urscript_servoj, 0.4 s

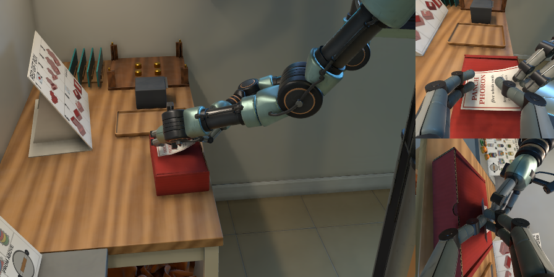R joints -2 -3 69 85 -43 -92, 520 -52 100, 65 70 -30, 37 6 93, 0, tips 0 -6 144, 12 6 146, -12 6 146. L joints 26 -9 44 49 -59 -2, 585 -27 98, 25 -75 -61, -95 -31 -2, 34, tips 0 26 145, 12 -25 146, -12 -25 147. Torso joints 915. Base. Camera 290 1218 834, 13 -86 -50, -99 -15 0
servoj([-0.0383, -0.0495, 1.2082, 1.4854, -0.7565, -1.5984]) # right
rq_move(255) # right
set_thumb([0.000, -0.006, 0.144]) # right
set_index([0.012, 0.006, 0.146]) # right
set_middle([-0.012, 0.006, 0.146]) # right
servoj([0.4612, -0.1558, 0.7655, 0.8517, -1.0211, -0.0418]) # left
rq_move(186) # left
set_thumb([0.000, 0.026, 0.145]) # left
set_index([0.012, -0.025, 0.146]) # left
set_middle([-0.012, -0.025, 0.147]) # left
set_torso([0.915])
set_base([0.000, 0.000, 0.0000])

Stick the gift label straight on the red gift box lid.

servoj([-0.0356, -0.0492, 1.2048, 1.4863, -0.7569, -1.5987]) # right
set_thumb([0.000, 0.012, 0.134]) # right
set_index([0.012, -0.008, 0.138]) # right
set_middle([-0.012, -0.008, 0.139]) # right
servoj([0.5210, -0.1475, 0.6040, 0.9150, -0.9554, -0.1352]) # left
rq_move(185) # left
set_thumb([0.000, 0.027, 0.145]) # left
set_index([0.012, -0.025, 0.147]) # left
set_base([0.000, 0.000, 0.0001])
